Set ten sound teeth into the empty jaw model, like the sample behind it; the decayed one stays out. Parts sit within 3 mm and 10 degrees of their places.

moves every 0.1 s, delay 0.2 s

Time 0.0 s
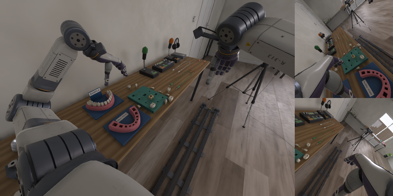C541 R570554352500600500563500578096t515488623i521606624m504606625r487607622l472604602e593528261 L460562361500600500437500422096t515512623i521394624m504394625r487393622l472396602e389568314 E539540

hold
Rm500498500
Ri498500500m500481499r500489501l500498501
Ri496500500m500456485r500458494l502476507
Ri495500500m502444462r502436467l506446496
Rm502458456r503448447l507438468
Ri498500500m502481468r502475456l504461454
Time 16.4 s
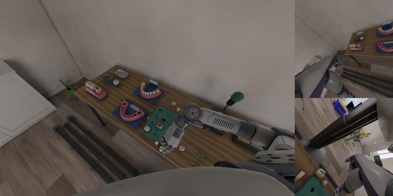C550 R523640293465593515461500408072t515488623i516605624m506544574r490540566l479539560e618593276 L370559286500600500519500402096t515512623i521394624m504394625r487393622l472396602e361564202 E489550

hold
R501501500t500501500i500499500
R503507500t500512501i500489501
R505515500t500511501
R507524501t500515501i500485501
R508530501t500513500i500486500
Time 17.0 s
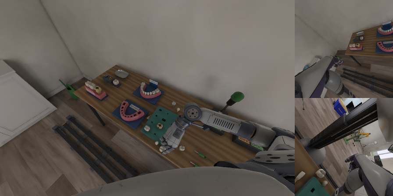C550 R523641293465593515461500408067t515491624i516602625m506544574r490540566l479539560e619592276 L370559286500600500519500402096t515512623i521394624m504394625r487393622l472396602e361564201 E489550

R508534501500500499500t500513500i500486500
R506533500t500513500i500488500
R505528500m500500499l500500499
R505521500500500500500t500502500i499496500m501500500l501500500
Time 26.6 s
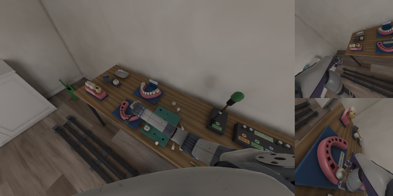C550 R482666358530593522436503577023t513520624i515572625m506544564r490543557l478542552e552625284 L370559286500600500519500402096t515512623i521394624m504394625r487393622l472396602e361564201 E489550

Rm500500505r500499505l501498503
Rl501498503
Rl500500502
Rr500500501
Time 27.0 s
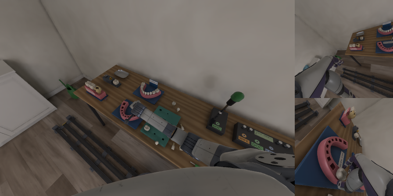C550 R482666358530593522436503577025t515519624i515574625m506544572r490541563l479539556e552625284 L370559286500600500519500402096t515512623i521394624m504394625r487393622l472396602e361564202 E489550

R500497500r500500501l500500501
R500491500l501500502
R504485497501502499500t501502500i500499500
R510482490502506498500t501508499i501493499m500500499r500500499l500501500
R521484478503511497500t500502500i500498500m500500501r500499500l500501500
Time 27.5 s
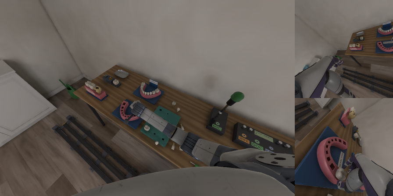C550 R481665358530593522436503577025t515519624i515575625m506543574r490540566l479538559e552625284 L370559286500600500519500402096t515512623i521394624m504394625r487393622l472396602e361564202 E489550

R533487465503516496500t500508499i500493499m500500499r500500498l500501499
R542492455503518494500t499497501i499502501m500500501r500500501l500500501
R546494452503518494500e524511465
R547498451503518494500r500500501e526508465
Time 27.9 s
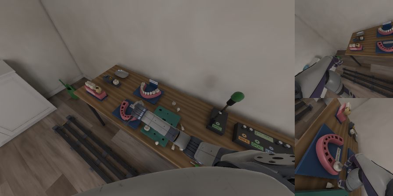C550 R489658351535591521446502584018t515524624i516571625m506543574r490540566l479539559e555627279 L370559286500600500519500402096t515512623i521394624m504394625r487393622l472396602e361564201 E489550

R547499452503518494500t500498500
R547501451502518494500
R547502451501517494500
R548504450501517494500
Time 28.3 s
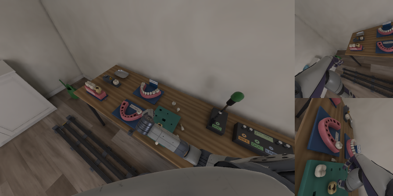C550 R507657333546588515468501595022t514521625i515572626m506543574r490540566l478539560e565631265 L370559286500600500519500402096t515512623i521394624m504394625r487393622l472396602e361564201 E489550

R548506451501517493500e515500443
R547507452501517493500e503499426
R545509453500516493500e497494420
R541511458500514494500e498489432
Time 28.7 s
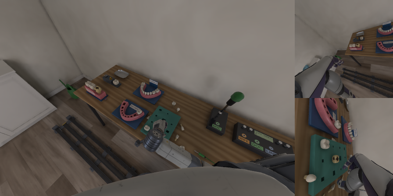C550 R525658314554584506489500599022t515521624i515572626m506543574r490540566l478539560e574631248 L370559286500600500519500402096t515512623i521394624m504394625r487393622l472396602e361564201 E489550

R534512465500512495500
R524511477500509496500
R513507488
R504503496500502499500
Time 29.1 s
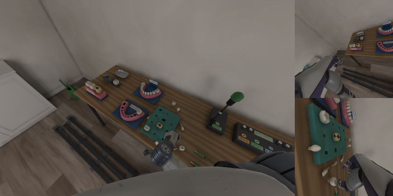C550 R541661297560580495508500600022t515521624i515572626m506543574r490540566l478539560e574628222 L370559286500600500519500402096t515512623i521394624m504394625r487393622l472396602e361564202 E489550

hold
hold
R500500500
hold
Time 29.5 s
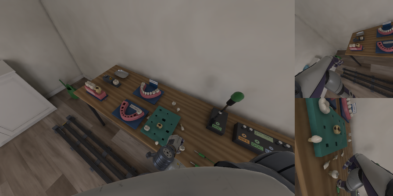C550 R545663294561579493513499599022t515521624i515572626m506543574r490540566l478539560e575627219 L370559286500600500519500402096t515512623i521394624m504394625r487393622l472396602e361564201 E489550

hold
R507507502499499500500
R514514504
R517520503499499500500
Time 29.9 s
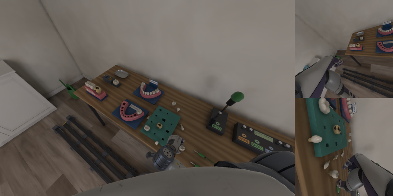C550 R545663294561579493513499599022t515521624i515572626m506543574r490540566l478539560e575627219 L370559286500600500519500402096t515512623i521394624m504394625r487393622l472396602e361564201 E489550

R514522502499499500500
R510520500
R506515500
R503508499
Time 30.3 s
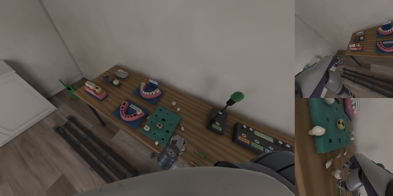C550 R550670295562578492511501599022t515521624i515572626m506543574r490540566l478539560e579625219 L370559286500600500519500402096t515512623i521394624m504394625r487393622l472396602e361564201 E489550

hold
R500501500
Rt500505500i500494500
hold
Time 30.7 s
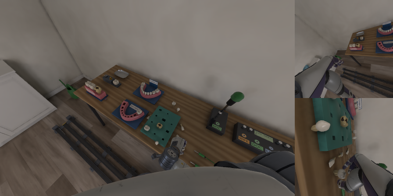C550 R552673295562578492511501599022t515521624i515572626m506543574r490540566l478539560e581625219 L370559286500600500519500402096t515512623i521394624m504394625r487393622l472396602e361564202 E489550

Rt500505500i500494500
Rt500504500i500494500
Rt500504500i500494500
Rt500504500i500493500
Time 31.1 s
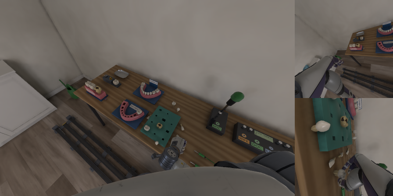C550 R552674295562578492511501599014t515526624i515567626m506543574r490540566l478539560e581625219 L370559286500600500519500402096t515512623i521394624m504394625r487393622l472396602e361564201 E489550

Rt501505499i501494498m500500499r500500499l501500499
Rt501511497i502489496m500500497r500500497l501500497
Rt502517495i503484494
Ri502485495m500500497r500500497l501500497
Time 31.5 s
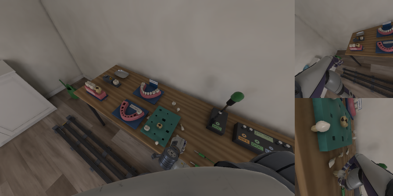C550 R552673295562578492511501599012t515527625i515563626m506544574r490540566l479539559e581625219 L370559286500600500519500402096t515512623i521394624m504394625r487393622l472396602e361564202 E489550

Rt501517495i502484495m500500497r500500497l501500497
Rm500500497
Rm500500497r500500497l500500498
Rm500500497r500500497l500500498
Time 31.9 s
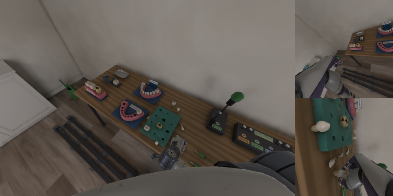C550 R552674295562578492511501599011t515528624i515563625m506544570r490540562l479539555e581625219 L370559286500600500519500402096t515512623i521394624m504394625r487393622l472396602e361564202 E489550

R500497500
R499491501500499500500m500500497r500501497l500501498
R491483506500494500500
R478476514500486500500m500500497e503504515
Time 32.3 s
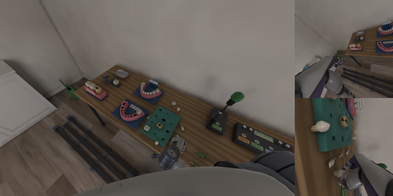C550 R551673295562578492511501599010t515528624i515563626m507544567r490540559l479539553e581625219 L370559286500600500519500402096t515512623i521394624m504394625r487393622l472396602e361564201 E489550

R464474524500480500500
R454477531500477500500m500501498r500501499l500501499
R447481536500476500500
R444485538500476500500
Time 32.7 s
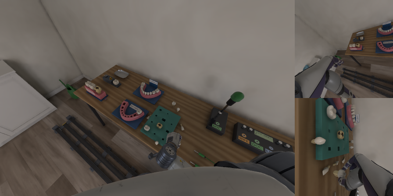C550 R542664302562578504492501600010t514528624i515563626m507544564r490541557l479540552e581626224 L370559286500600500519500402096t515512623i521394624m504394625r487393622l472396602e361564202 E489550

R444488538500477500500r499502499l500501500
R444489539500477501500e476509543
R444490539500477501500e477506545
R443492540500478501500e483501557
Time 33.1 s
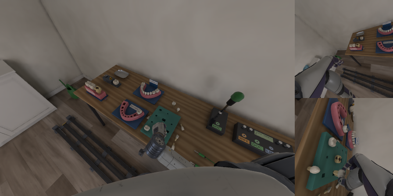C550 R521658317558578523462501593011t514528624i515563626m507545563r490542556l478542551e572632238 L370559286500600500519500402096t515512623i521394624m504394625r487393622l472396602e361564202 E489550

R444494539500478501500e483496558
R445494540499478501500e481494553
R445495539499478501500e476493545
R444496540500478501500e474490543
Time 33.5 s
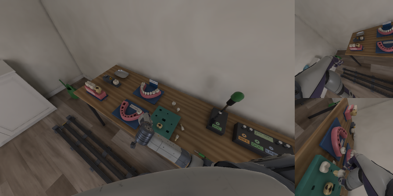C550 R499655332549578539437502577011t514528624i515563626m507545563r490543556l478542551e564632258 L370559286500600500519500402096t515512623i521394624m504394625r487393622l472396602e361564201 E489550

R444497539500478501500
R444498540500477501500
R444499540499476501500
R445500541499476501500
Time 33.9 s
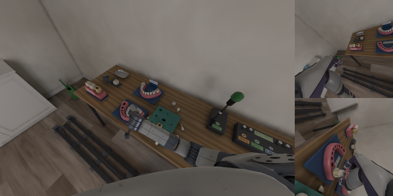C550 R477654348536578551417502556011t514528624i515563626m507545563r490543556l478542551e554629275 L370559286500600500519500402096t515512623i521394624m504394625r487393622l472396602e361564202 E489550

R448502539499476501500
R451505537499475501500
R462508528500478501500
R478510518500485501500
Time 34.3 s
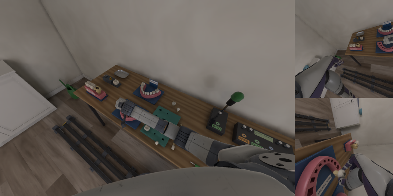C550 R455654363519579559404503527011t514528624i515563626m507545563r490543556l478542551e543620291 L370559286500600500519500402096t515512623i521394624m504394625r487393622l472396602e361564201 E489550

R492510507500492501500
R498507502
hold
R500502500499500501500
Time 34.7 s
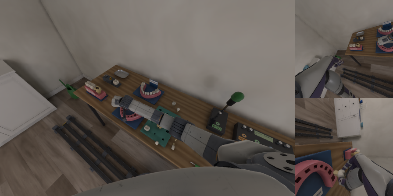C550 R446657370508579561400502509011t514528624i515563626m507545563r490543556l478542551e538613299 L370559286500600500519500402096t515512623i521394624m504394625r487393622l472396602e361564201 E489550

hold
hold
hold
R501502499
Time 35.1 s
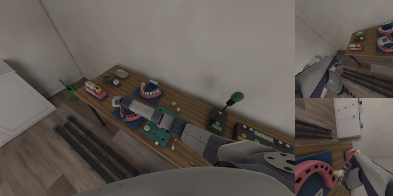C550 R446658370507579561400502509011t514528624i515563626m507545563r490543556l478542551e538613299 L370559286500600500519500402096t515512623i521394624m504394625r487393622l472396602e361564201 E489550

R501505499499500500500
R501508499t503516496
R501509500
R500511500
R500511500
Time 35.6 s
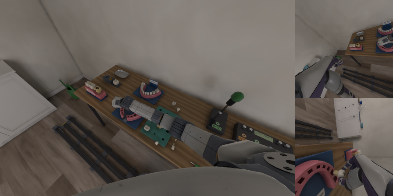C550 R447660369507580560400502509011t515528624i515563626m507545563r490543556l478542551e538613299 L370559286500600500519500402096t515512623i521394624m504394625r487393622l472396602e361564201 E489550

R500511500
R500511500
R499509500
R500507500
